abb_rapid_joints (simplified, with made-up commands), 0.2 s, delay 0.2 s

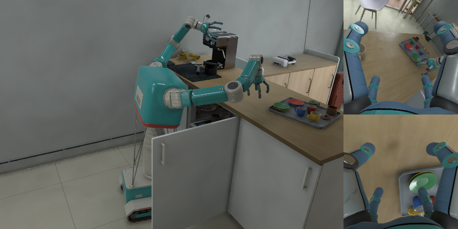R joints 103 59 -57 77 89 -105 61, 595 -275 949, 23 -1 -97, 91 -35 22, 98, tips 0 -56 123, 56 0 123, 0 55 123, -56 0 123. L joints 117 73 -40 107 -99 72 30, 493 163 1239, 84 -48 -25, 10 -31 95, 120, tips 0 67 123, 66 0 123, 0 -66 123, -67 0 123. Torso joints 220. Base. Camera -430 -1795 1618, 27 86 -43, 96 -28 3
T_ROB_R: MoveAbsJ [103.0,58.8,-56.6,76.6,88.7,-104.8,61.2], v10, fine, tool0;
T_ROB_R: g_MoveTo 97.6;
T_ROB_R: Set_thumb [0.0,-55.7,123.3];
T_ROB_R: Set_index [55.6,0.0,122.8];
T_ROB_R: Set_middle [0.0,55.3,123.1];
T_ROB_R: Set_ring [-55.5,0.0,123.1];
T_ROB_L: MoveAbsJ [116.6,73.0,-40.0,106.5,-98.6,71.9,30.1], v10, fine, tool0;
T_ROB_L: g_MoveTo 119.7;
T_ROB_L: Set_thumb [0.0,66.7,123.1];
T_ROB_L: Set_index [66.3,0.0,123.4];
T_ROB_L: Set_middle [0.0,-66.3,123.1];
T_ROB_L: Set_ring [-66.7,0.0,123.3];
Set_torso [220.5];
Set_base [0.0,0.0,0.0];

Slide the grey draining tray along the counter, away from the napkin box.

T_ROB_R: MoveAbsJ [103.0,59.1,-56.4,77.3,88.8,-104.9,61.7], v150, fine, tool0;
T_ROB_R: g_MoveTo 97.9;
T_ROB_R: Set_thumb [0.0,-55.3,123.1];
T_ROB_R: Set_index [55.9,0.0,122.7];
T_ROB_R: Set_middle [0.0,55.6,123.0];
T_ROB_R: Set_ring [-56.5,0.0,122.9];
T_ROB_L: MoveAbsJ [116.8,73.3,-39.8,106.9,-98.4,72.0,30.3], v100, fine, tool0;
T_ROB_L: g_MoveTo 119.9;
T_ROB_L: Set_thumb [0.0,66.7,123.2];
T_ROB_L: Set_index [66.6,0.0,123.3];
T_ROB_L: Set_middle [0.0,-66.7,123.0];
T_ROB_L: Set_ring [-66.3,0.0,123.2];
Set_base [59.6,-0.5,0.4];
